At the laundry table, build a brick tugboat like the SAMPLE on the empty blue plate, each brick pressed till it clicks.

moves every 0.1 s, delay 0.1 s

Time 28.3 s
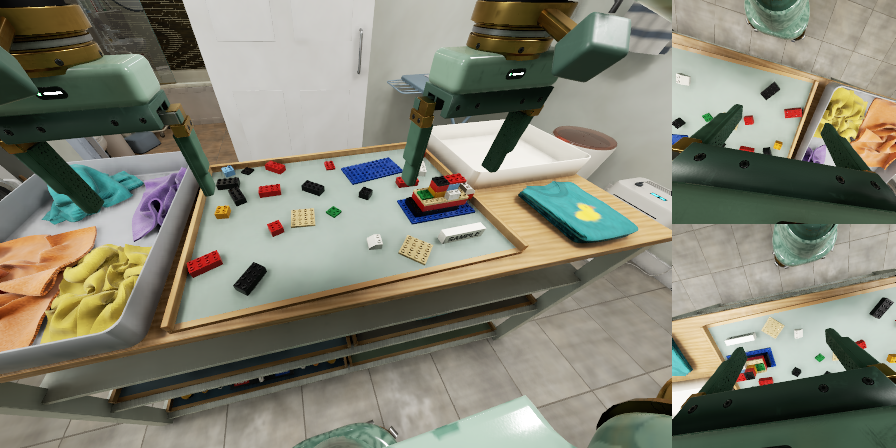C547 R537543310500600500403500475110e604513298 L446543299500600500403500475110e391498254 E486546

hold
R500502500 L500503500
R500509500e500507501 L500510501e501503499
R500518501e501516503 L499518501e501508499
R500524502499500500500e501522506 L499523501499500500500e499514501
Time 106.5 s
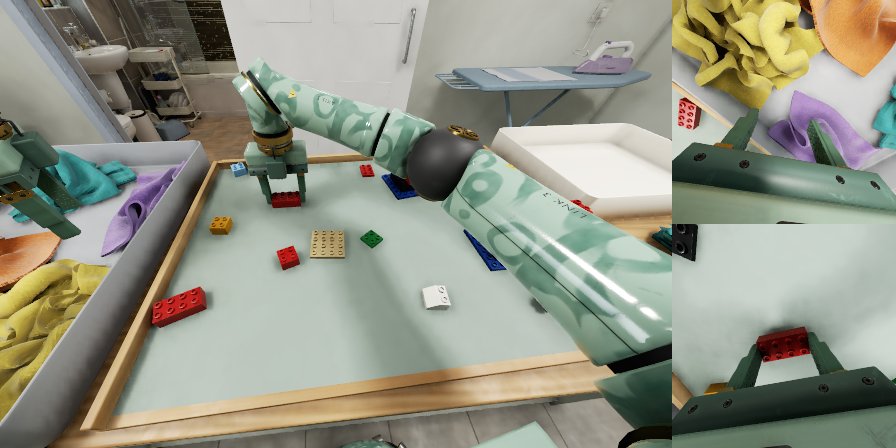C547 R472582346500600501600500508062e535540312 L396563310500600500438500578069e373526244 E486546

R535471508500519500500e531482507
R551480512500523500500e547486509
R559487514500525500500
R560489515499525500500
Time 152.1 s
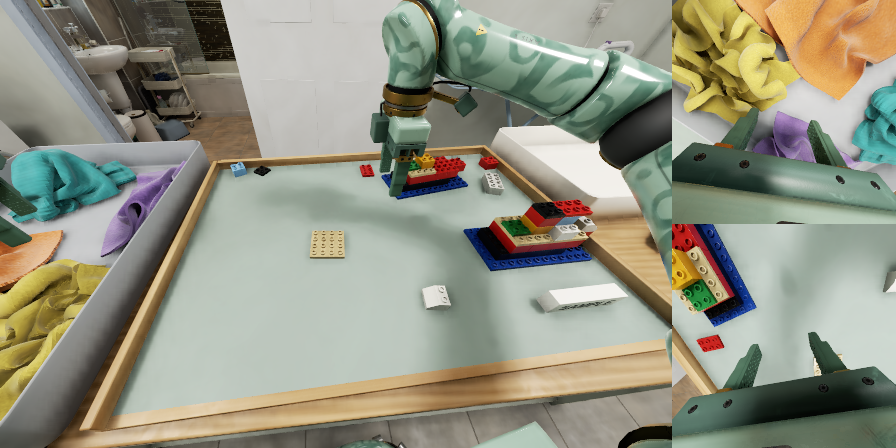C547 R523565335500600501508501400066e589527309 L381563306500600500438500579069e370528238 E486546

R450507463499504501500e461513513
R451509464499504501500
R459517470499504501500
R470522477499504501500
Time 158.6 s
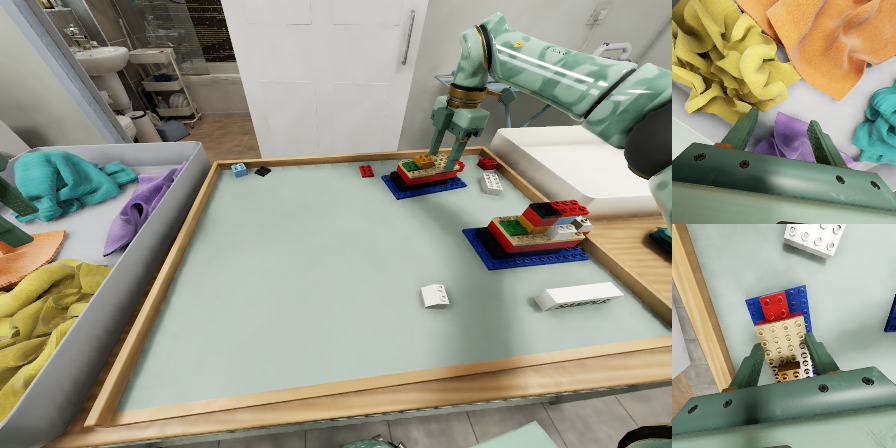C547 R563572370499600501527501404057e596529307 L381563307500600500438500579069e370528239 E486546

hold
hold
R501521500496500500500
R501522500
R501522500496500500500
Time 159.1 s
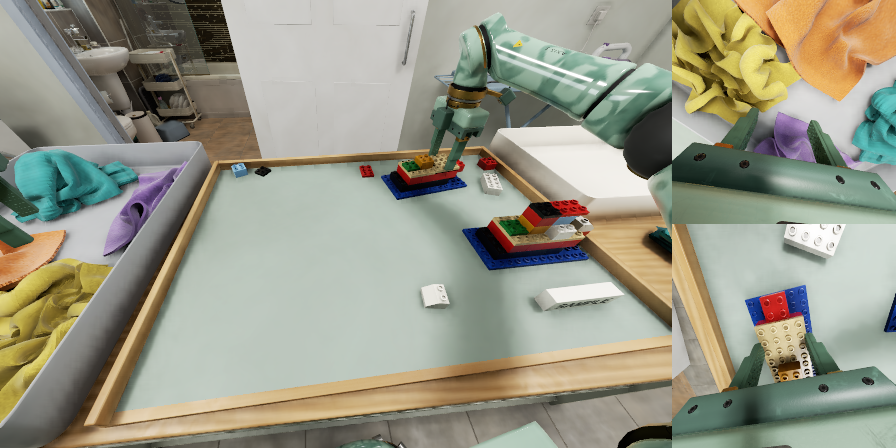C547 R563572370500600500527500404056e596529307 L381563307500600500438500579069e370528239 E486546

R501502502500500500500 L501500502
hold
hold
hold
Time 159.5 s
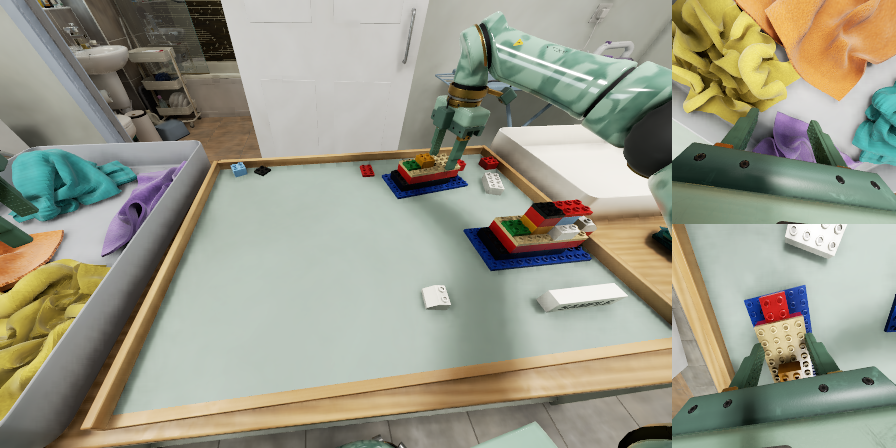C547 R563572369500600499526499404056e596528306 L381563306500600500438500579069e370528238 E486546

hold
hold
R500502501500500500512
hold
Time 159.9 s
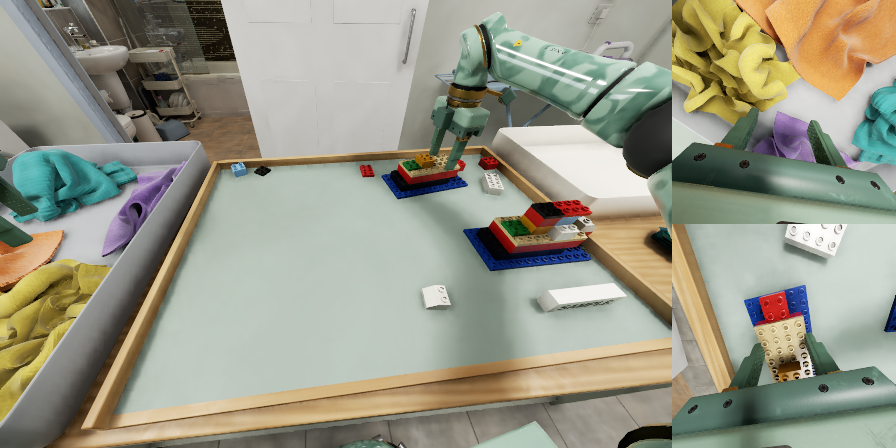C547 R563573370499600499526499404057e596529306 L381563306500600500438500579069e370528238 E486546

hold
hold
hold
R500496499
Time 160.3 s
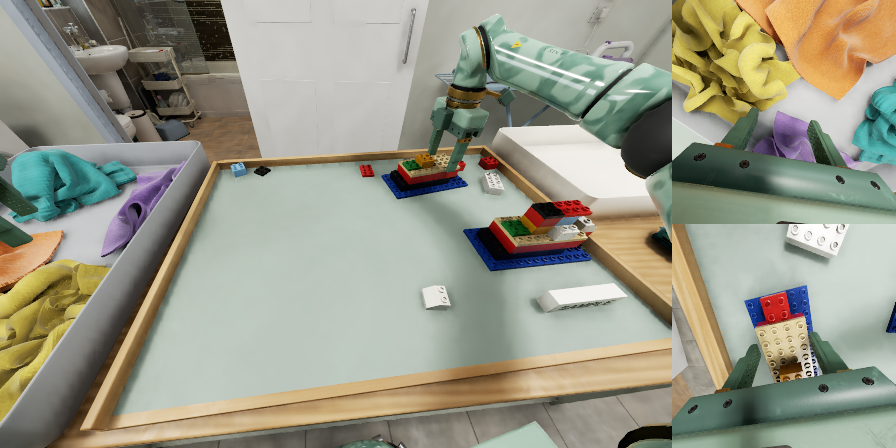C547 R563573370499600499526499404068e595529306 L381563306500600500438500579069e370528238 E486546

R501494499
R501492499501500500500
R500493499
R500496499
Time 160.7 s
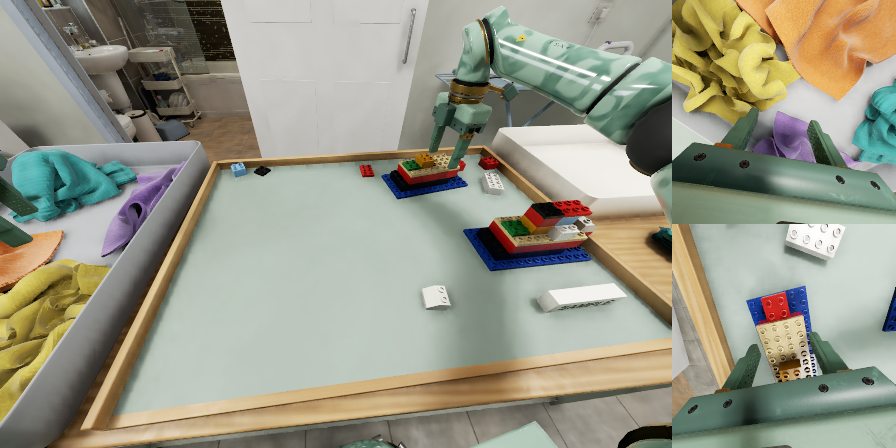C547 R563570370499600500526500404068e596528306 L381563306500600500438500579069e370528238 E486546

hold
hold
R500499500500500500469
hold
R500500499
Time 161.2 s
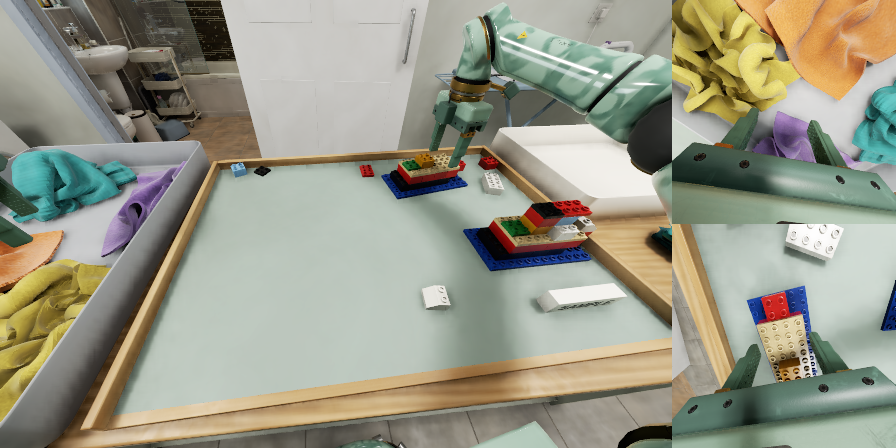C547 R563570370499600500526500404067e595527306 L381563306500600500438500579069e370528238 E486546

hold
hold
R500503500
R500506500
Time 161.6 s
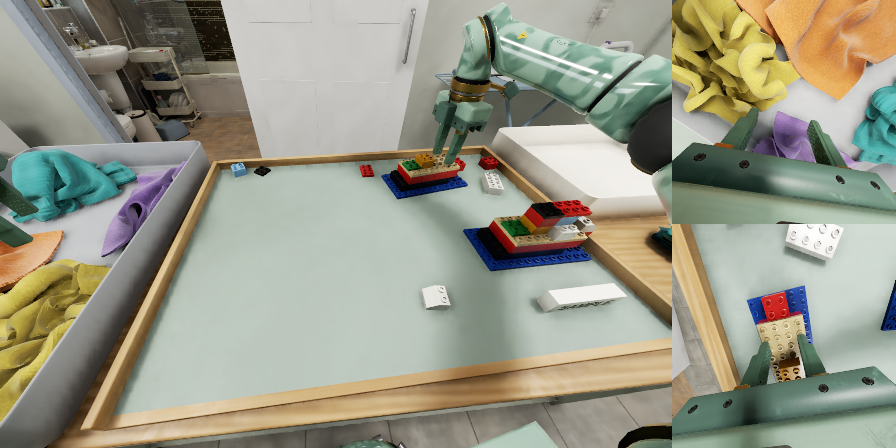C547 R563570370500600500526500404037e595527306 L381563306500600500438500579069e370528238 E486546

R500509499
R500510499
R500516499
R500520499
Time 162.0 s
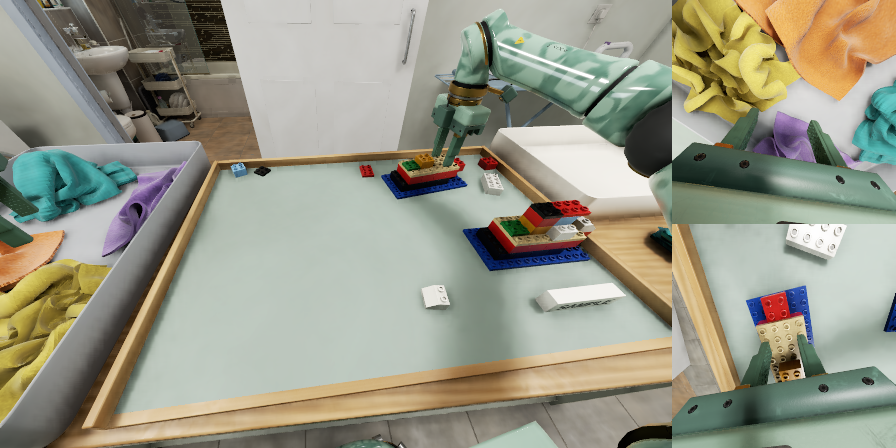C547 R563572370499600500526501404037e596528306 L381563306500600500438500579069e370528238 E486546

R500521499
hold
hold
R501512500500500500500
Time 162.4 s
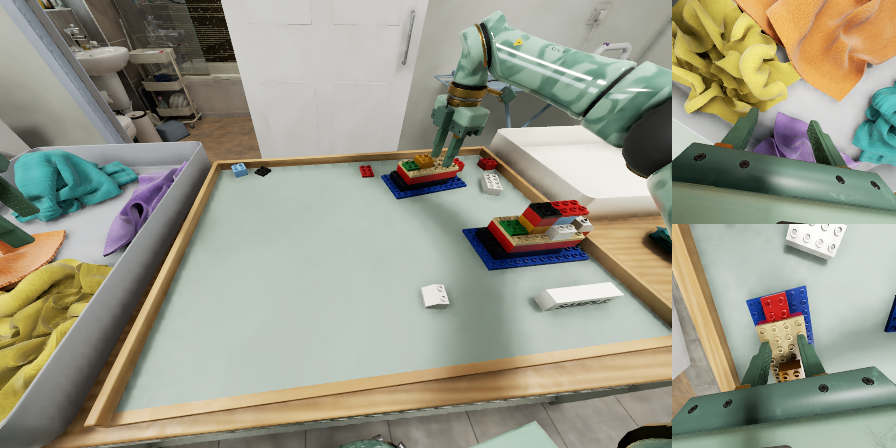C547 R563572371500600501526501404036e596529307 L381564307500600500438500579069e370528239 E486546

R501501501501500500500
R502484501501502500500
R507469499501506500500
R526477492500513500500
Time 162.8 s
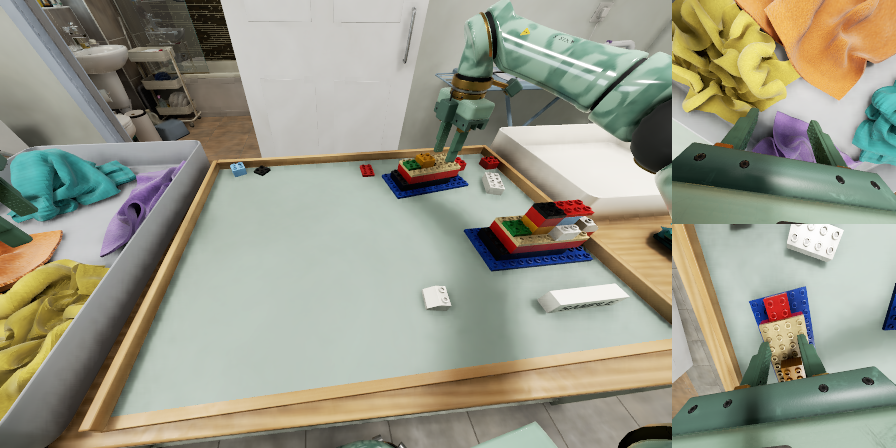C547 R564567370500600501524501403037e596527305 L381563306500600500438500579069e370528238 E486546

R547497487500519501540
R558511486499522501540
R557517486499523500540 L501500500
R545523488499521500500
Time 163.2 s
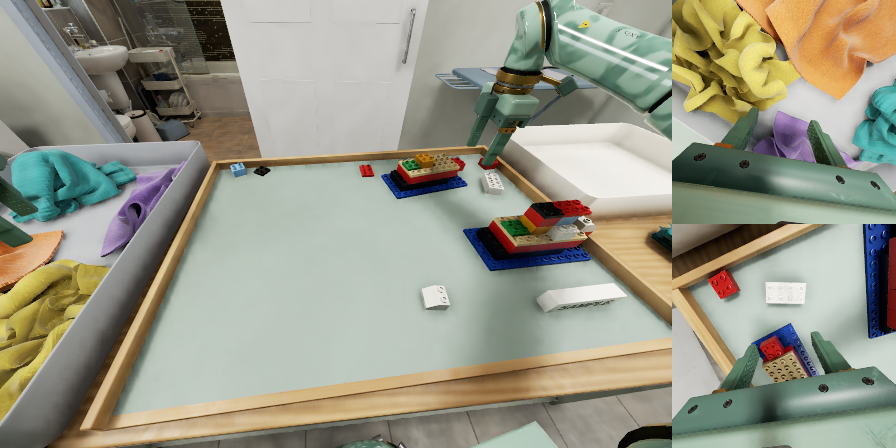C547 R584567365499600501495501400082e606526299 L381563306500600500438500579069e370528238 E486546

R532526491499517500500
R517520495500509500500
R505511498500503500500
R500504499
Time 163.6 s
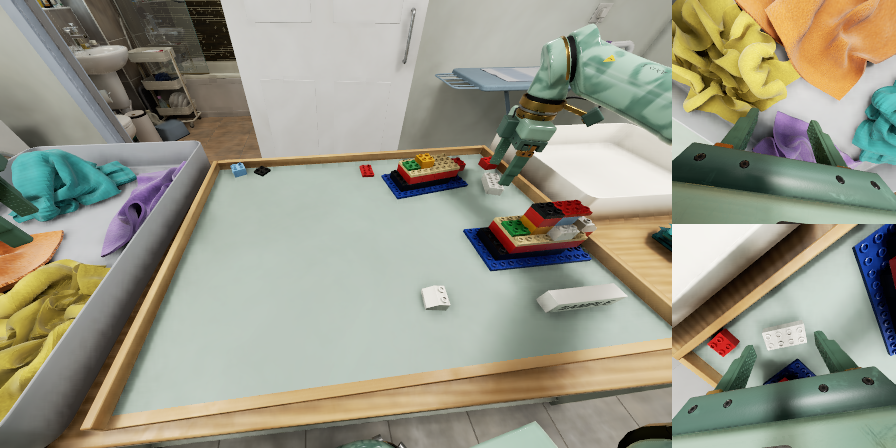C547 R596576362499600500474500403081e614532292 L381563306500600500438500579069e370528238 E486546

R499502500
hold
hold
hold
R499508499500499500496
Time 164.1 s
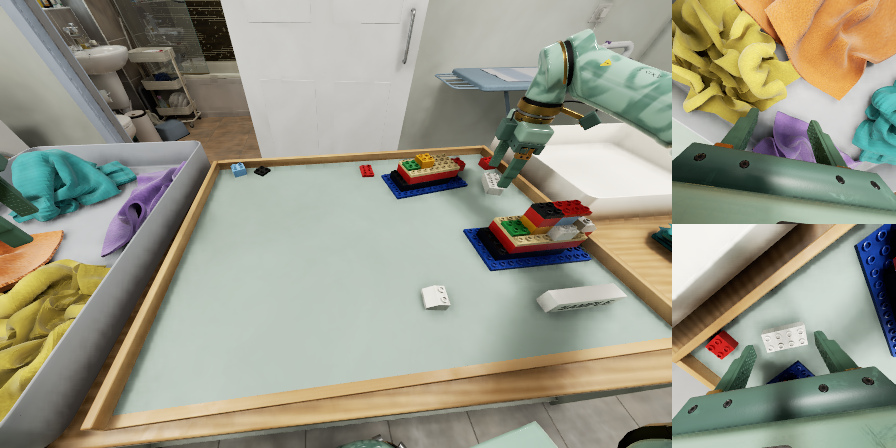C547 R596577362499600500474500403081e614533292 L381563306500600500438500579069e370528238 E486546

R499517499
R500516499
R500510499
R500505499
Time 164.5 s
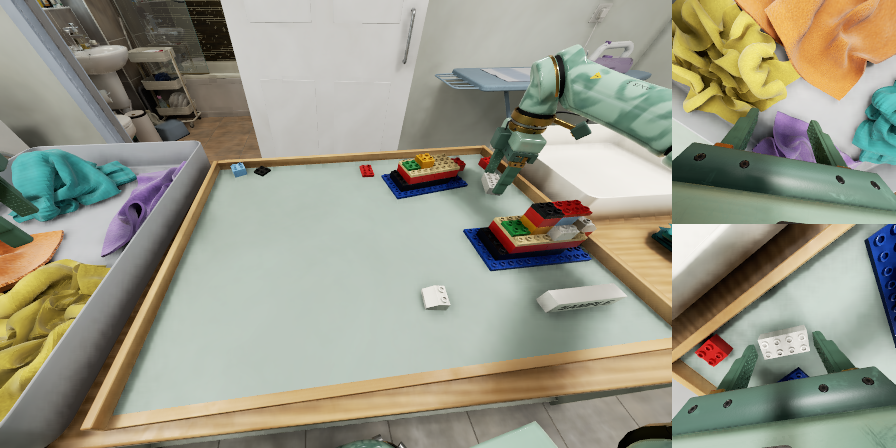C547 R596583362499600500475500403077e615535292 L381563306500600500438500579069e370528238 E486546

R500502499500500500460
R500500500500500500460
R500500500500500500490
R500500499500500500490
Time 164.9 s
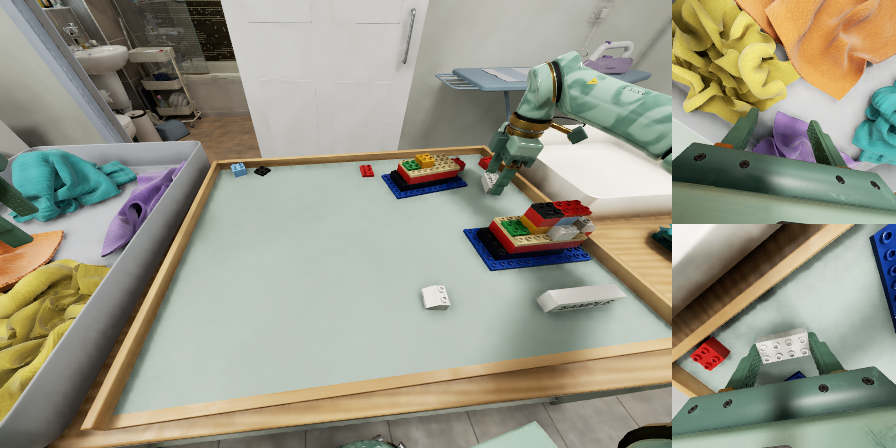C547 R596584362499600500475500403062e615536292 L381563306500600500438500579069e370528238 E486546

R500497499500499500490
R500483499
R498467500500498500500
R487459502500491499500
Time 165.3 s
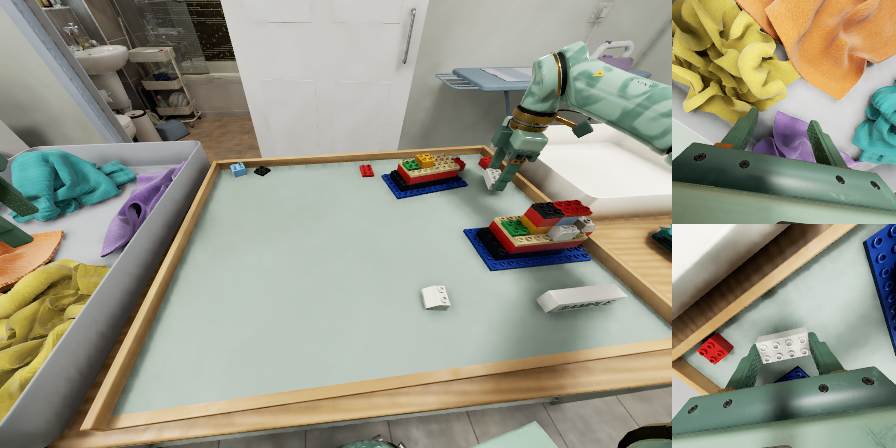C547 R595579361499600500476500403062e615535292 L381563306500600500438500579069e370528238 E486546

R475459505500485499500
R461467507500483500500
R452476509500483500500
R448481509500483500500
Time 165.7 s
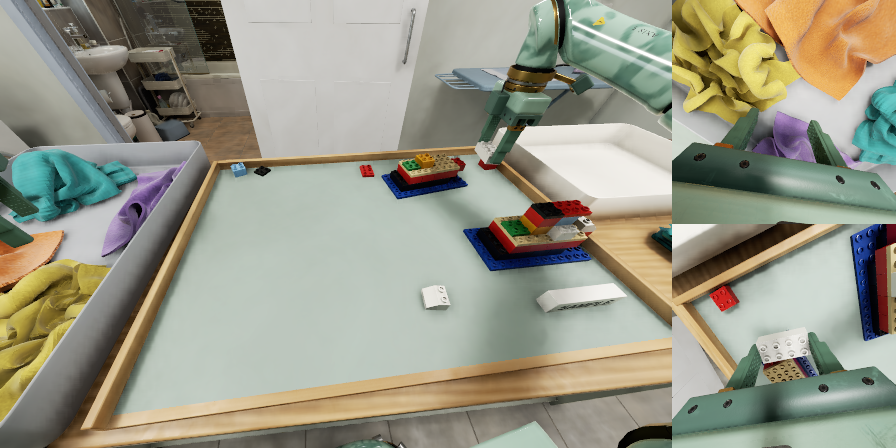C547 R582563364500600500498500400062e608526297 L381563306500600500438500579069e370528238 E486546

R450484509500484501500
R459497507501485501500
R470511505501487500500
R485513503500492500500
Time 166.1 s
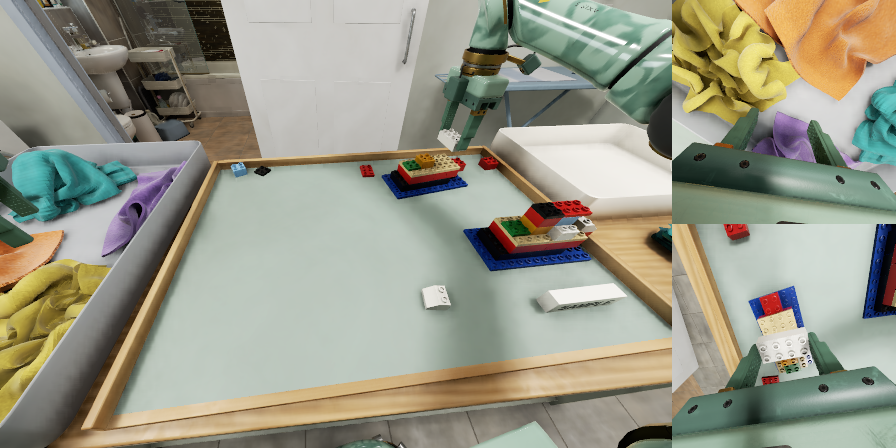C547 R563560368500600500522500403062e595522305 L381563306500600500438500579069e370528238 E486546

R496508501
R500504499
R501503499
hold
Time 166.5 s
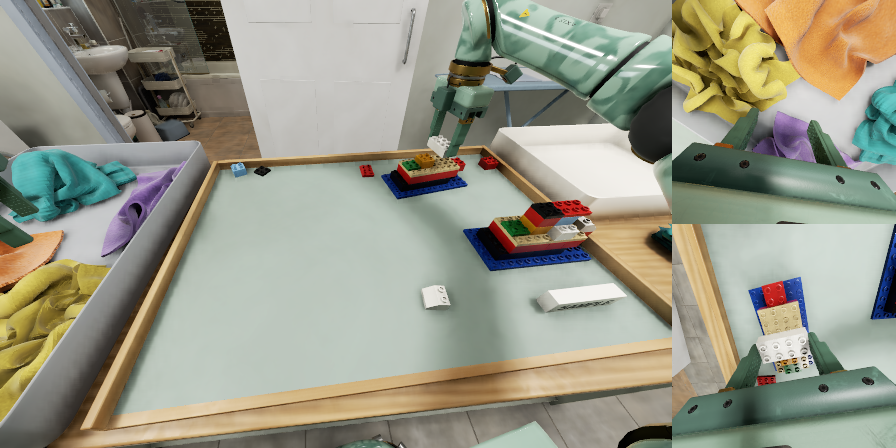C547 R560563369500600500527500404062e593524306 L381563306500600500438500579069e370528238 E486546

hold
R500499499
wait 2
R500503499
R500507499
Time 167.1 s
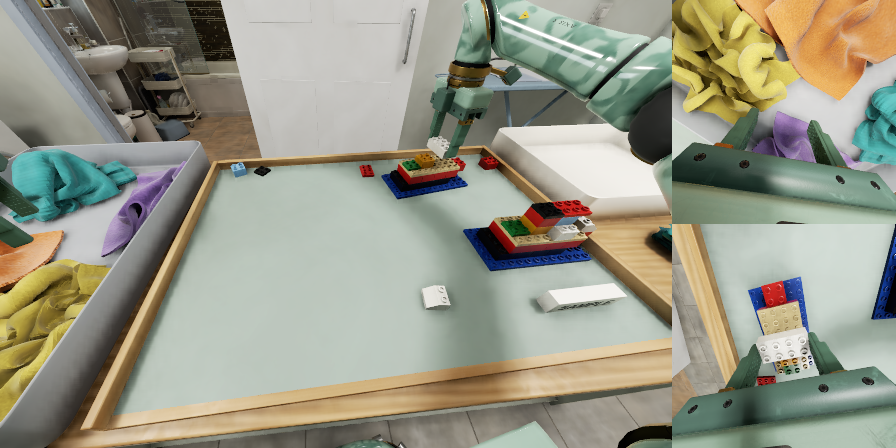C547 R560564369500600500526500404062e593524306 L381563306500600500438500579069e370528238 E486546

R500508499
R500507499
R499508499
R499508499
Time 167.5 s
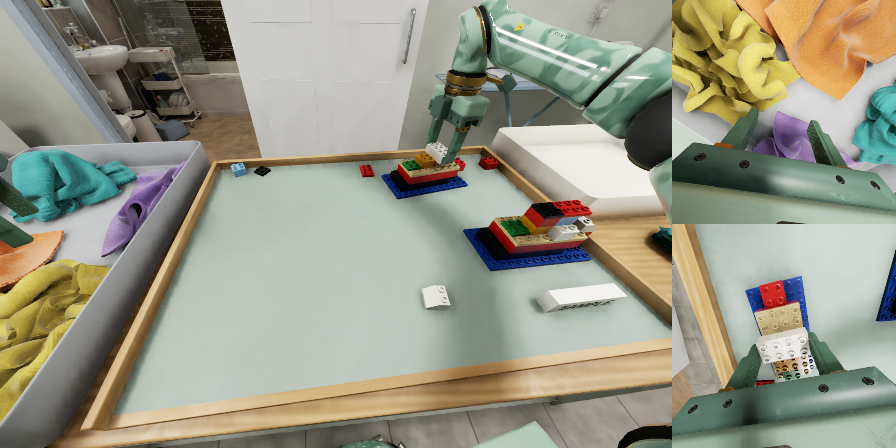C547 R560568368500600500527500404062e594526306 L381563306500600500438500579069e370528238 E486546

R499506499
R499504499
R500502499
hold
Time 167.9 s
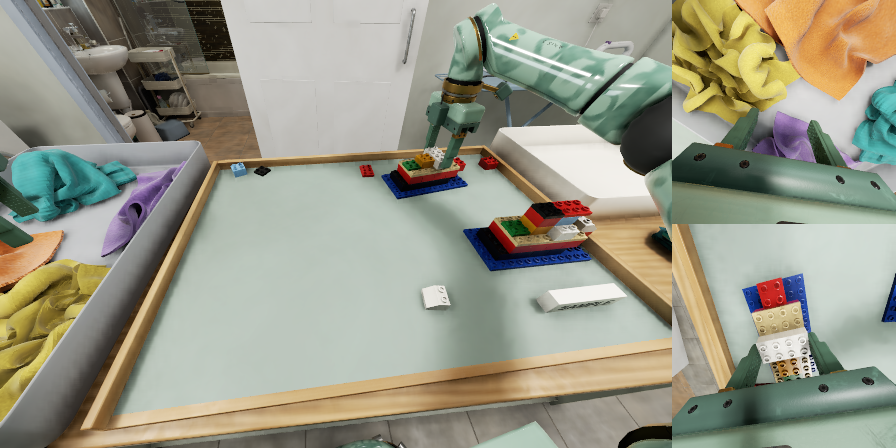C547 R559570368500600500526500404062e594528306 L381563306500600500438500579069e370528238 E486546

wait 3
R500504499
R500508499
R500512499499500500500
R500515499
hold
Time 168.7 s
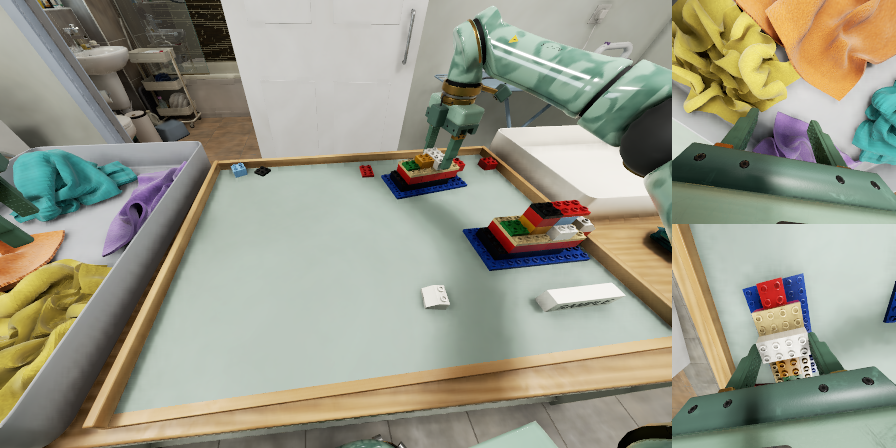C547 R559571369500600501527501404062e595529307 L381564306500600500438500579069e370528239 E486546

R501513499
hold
hold
R500506499
R500501499499500500512
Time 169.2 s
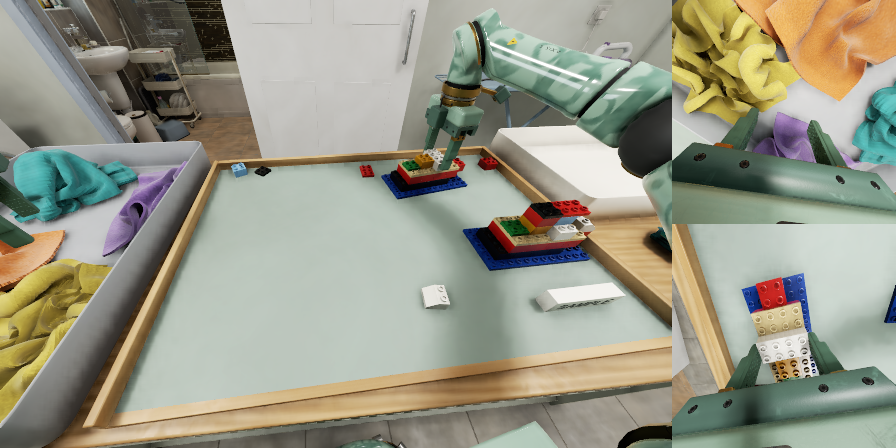C547 R559571369500600501526501404062e595529307 L381564306500600500438500579069e370528239 E486546

R500500499
hold
hold
R500496499
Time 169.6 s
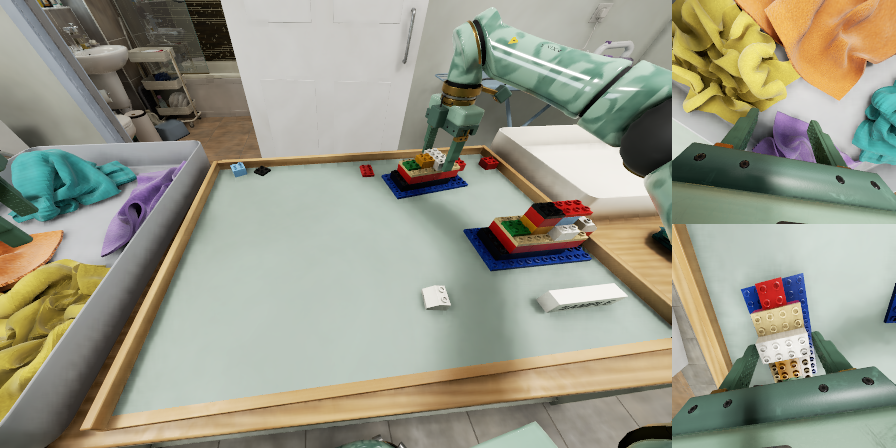C547 R559571368500600500526500404074e595528306 L381563306500600500438500579069e370528238 E486546

R501483500500500499500
R506470502501500498500
R522473507501501497500
R540484514501502495500
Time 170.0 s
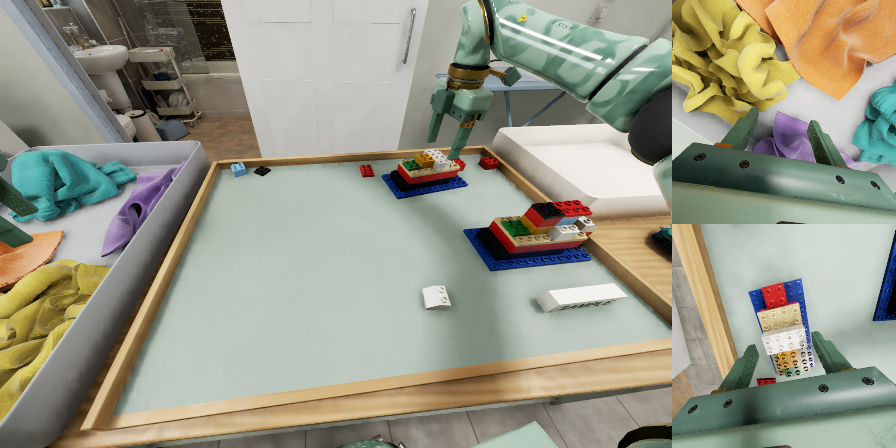C547 R562563369502600501526500404074e594524306 L381563306500600500438500579069e370528238 E486546

R550494519502502494500
R553499519502502494475
R554501519502502493500
R552503518502501493500
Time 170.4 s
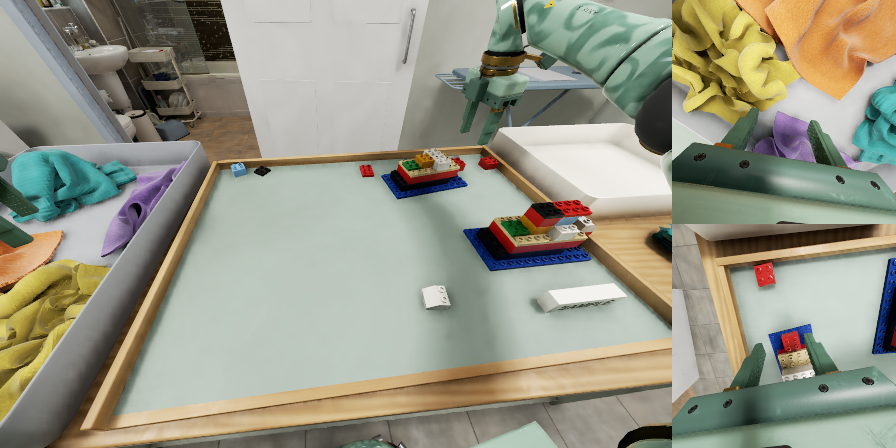C547 R584560377510600502523500403049e592521306 L381563306500600500438500579069e370528238 E486546

R549509514502501493500
R543517510502502493500
R528529509502502494500
R512535509502501495500
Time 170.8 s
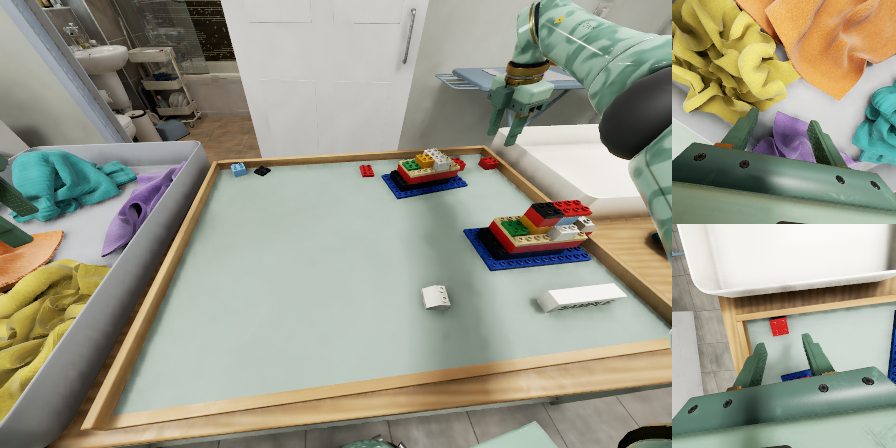C547 R604568383520598505520501402049e586526310 L381563306500600500438500579069e370528238 E486546

R504526506501501496500
R501513501
R500505499
R500502499
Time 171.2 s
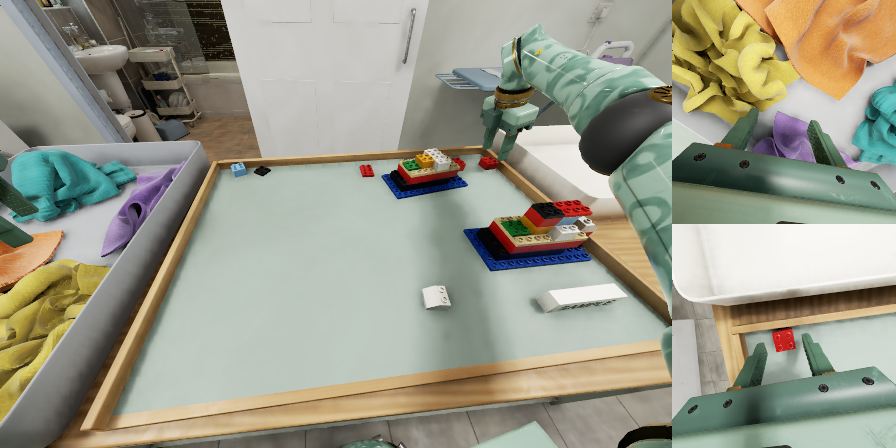C547 R605576385523597505519500402049e586530310 L381563306500600500438500579069e370528238 E486546

hold
hold
hold
R500509500500500500496
R500517501
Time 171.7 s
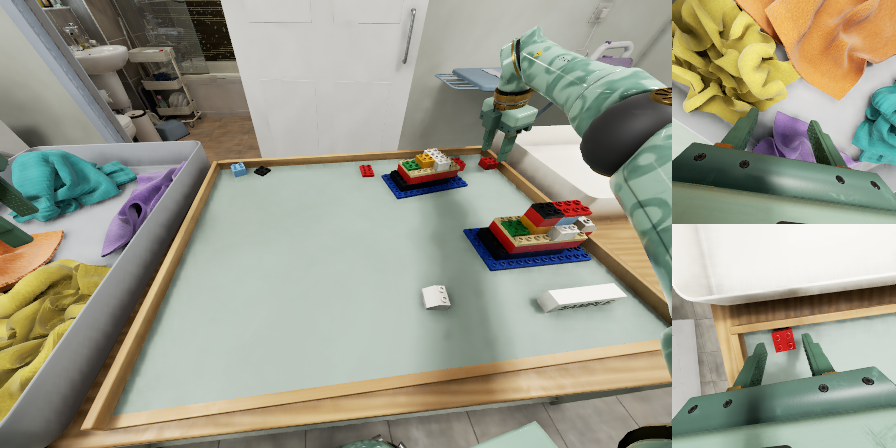C547 R605576385523597505519501402049e587530310 L381563306500600500438500579069e370528238 E486546

R501516501
R500510500
R500505499
R500502499500500501460
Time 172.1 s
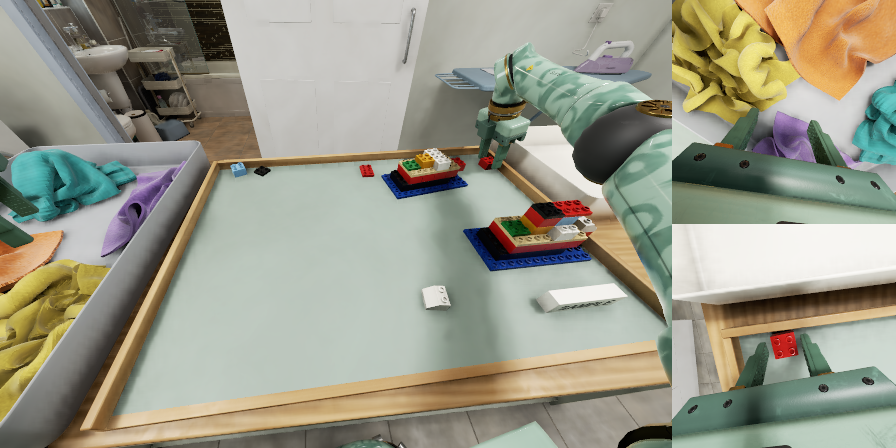C547 R605583385523597505519500402045e587533310 L381563306500600500438500579069e370528238 E486546

R501501499500500501460
R500500499500500500490
R500500499500500500490
R500497500500500500490
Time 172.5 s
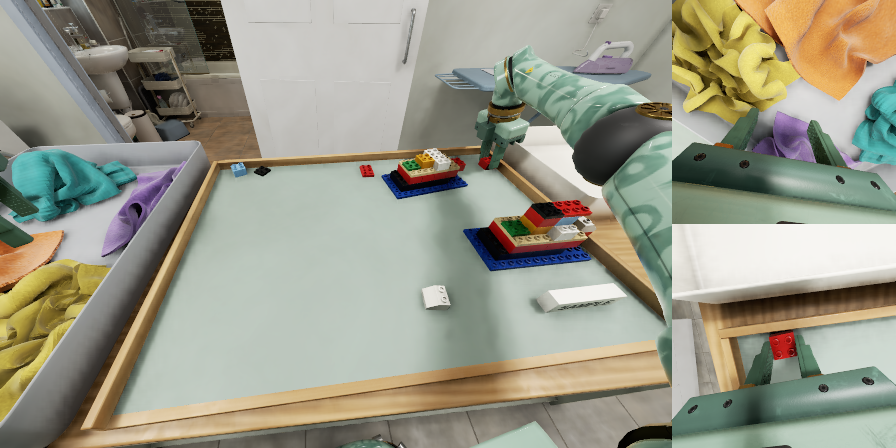C547 R605583385523597505519501402030e587534310 L381563306500600500438500579069e370528238 E486546

R500481500
R497464498
R482458493500499500500
R466462487500498500500
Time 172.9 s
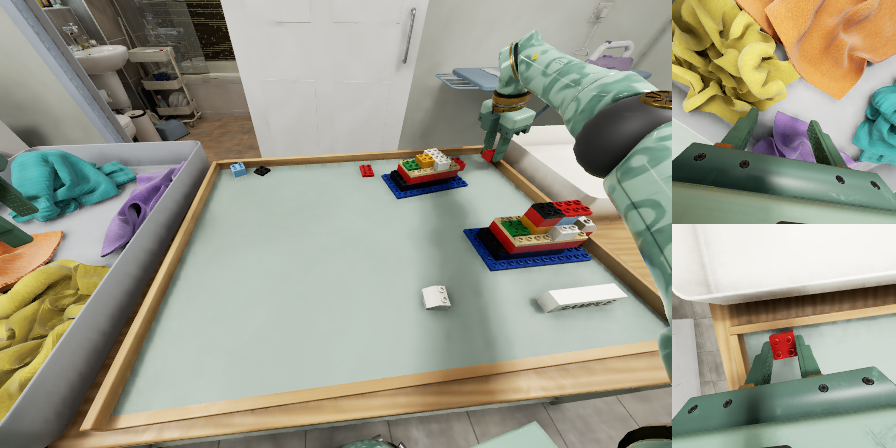C547 R604575385523597505519501402030e585530310 L381563306500600500438500579069e370528238 E486546

R454472482500498500500
R447479480500498500500
R444483479
R443483478499498501500
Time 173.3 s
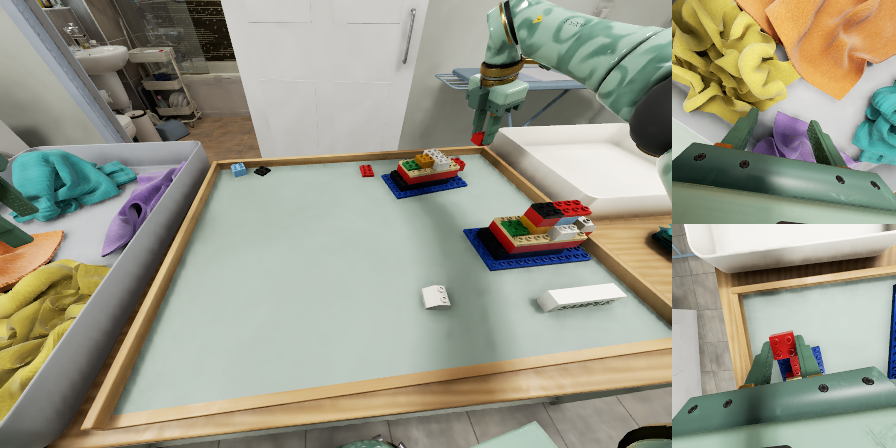C547 R585562378523597506522501403030e592521306 L381563306500600500438500579069e370528238 E486546

R443483478499498501500
R445487479499498501500
R454500483
R467514488500499500500
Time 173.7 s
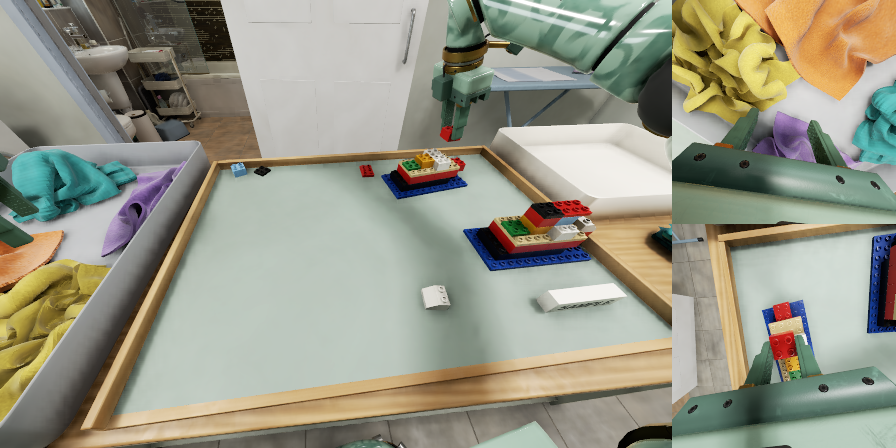C547 R561555369523597507525501403030e587516306 L381563306500600500438500579069e370528238 E486546

R483516493500499500500
R495510497
R500505499
hold
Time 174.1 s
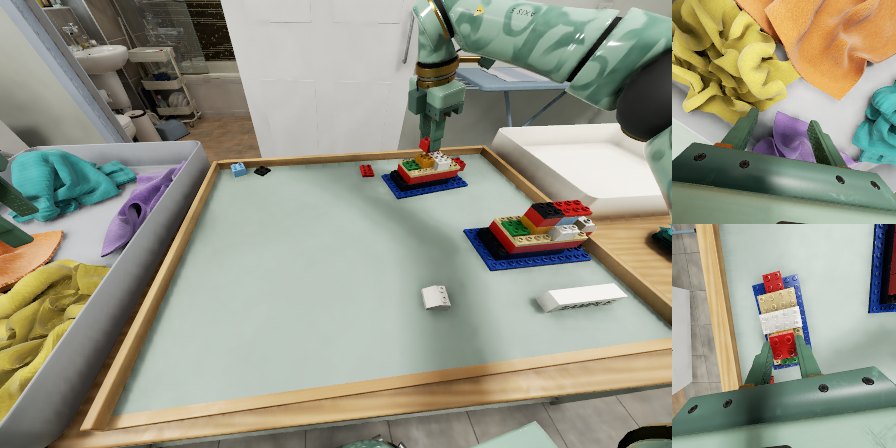C547 R552561366523597507526500404030e586518308 L381563306500600500438500579069e370528238 E486546

hold
R500500499
hold
hold
R500504500
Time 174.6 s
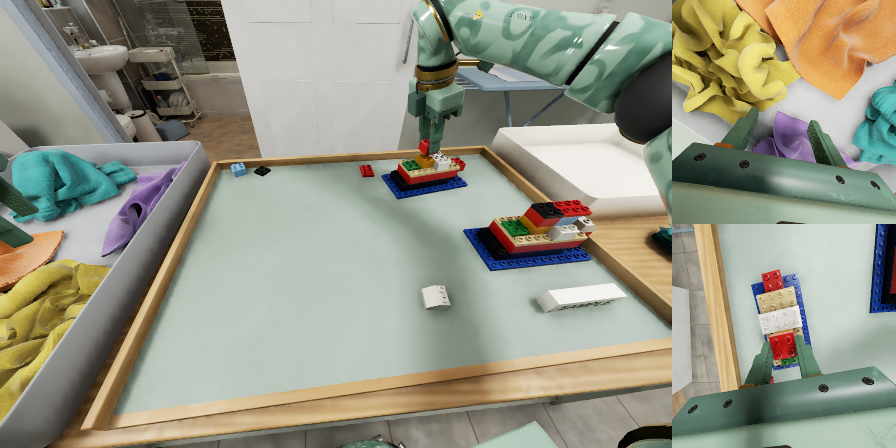C547 R552561366523597507526500404030e586519308 L381563306500600500438500579069e370528238 E486546

R500508500
R500508499
R500504499
R500501499
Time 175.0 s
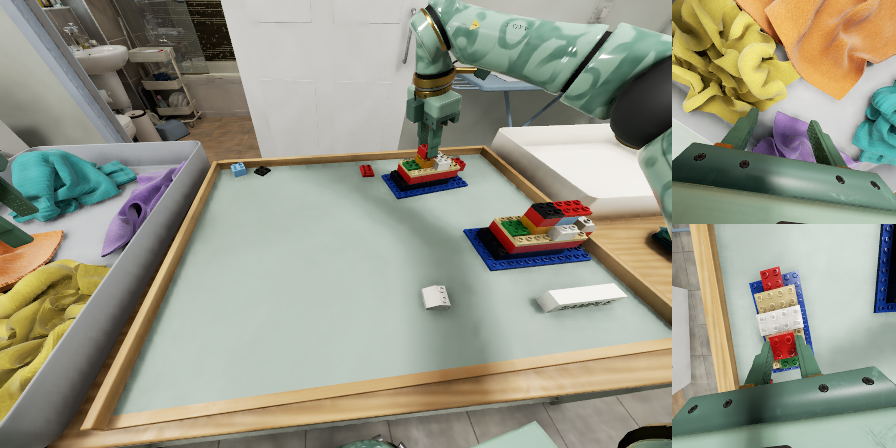C547 R552565366523597506526500404030e586520308 L381563306500600500438500579069e370528238 E486546

R500501499
hold
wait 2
R500503499
R500506499499500500500
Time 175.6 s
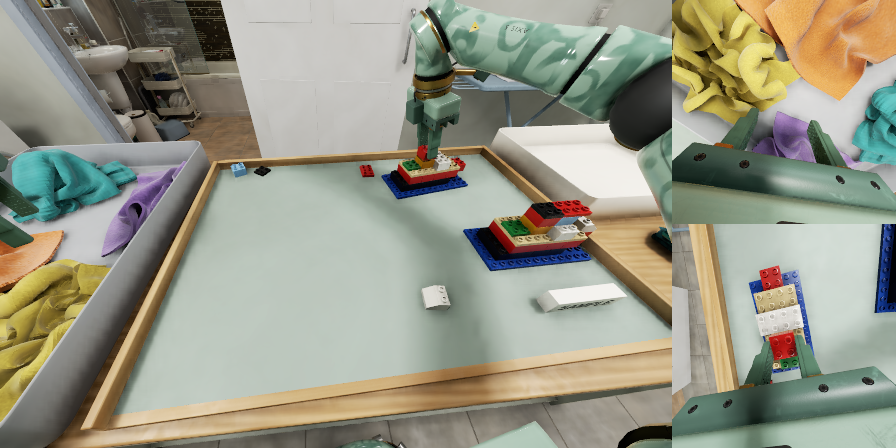C547 R552565366523597507526500404030e586521308 L381563306500600500438500579069e370528238 E486546

R501509500
R501511500
R501510500499500500500
hold
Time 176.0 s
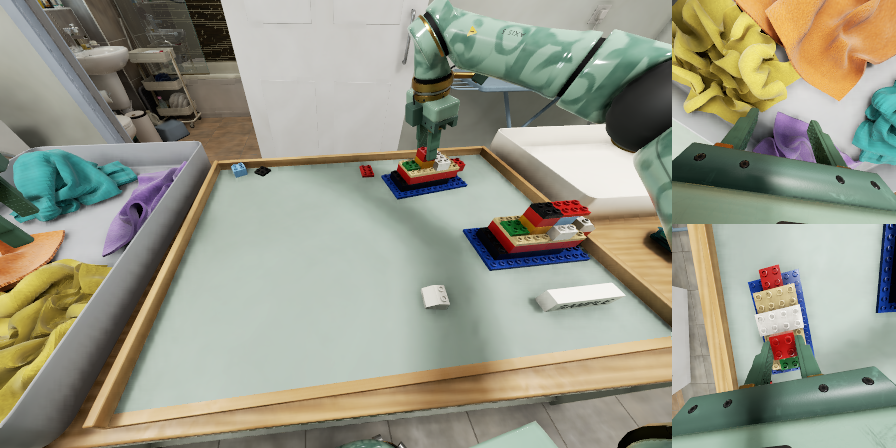C547 R552566367523597507526500404030e586521309 L381564306500600500438500579069e370528239 E486546

hold
R501505500
R501501500499500500512
R501500499
hold
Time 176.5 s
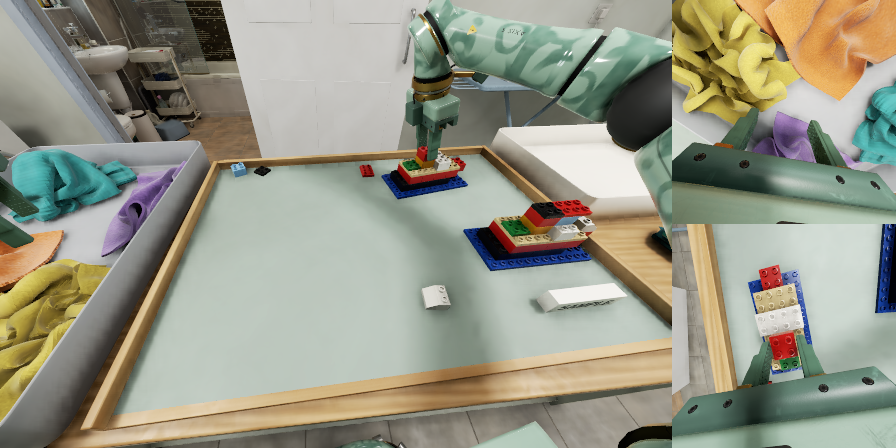C547 R552566366523597506527499404043e586521309 L381563306500600500438500579069e370528238 E486546

R500498499
R500496500
R500485500501497501500
R499474498500492501500
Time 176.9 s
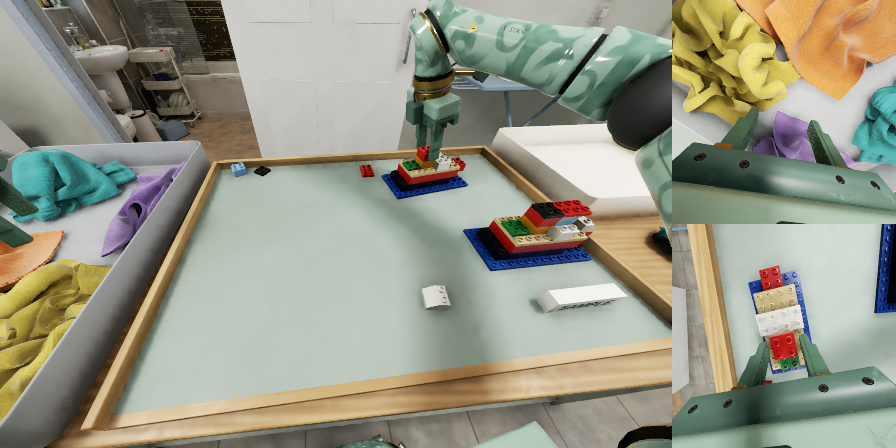C547 R552565366523597506527499404042e586521308 L381563306500600500438500579069e370528238 E486546

R494474486499477502500
R488483474499463503507
R484496465498457503500
R482507460497455502500
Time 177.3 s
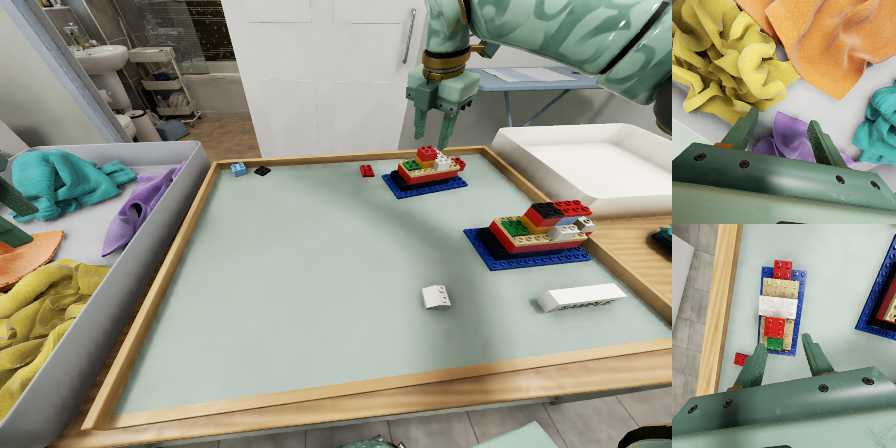C547 R548556359515598513563500423049e591516305 L381563306500600500438500579069e370528238 E486546

R481511459497455502500
R481512458496455502500
R482513457496456501500
R482513456496456501500
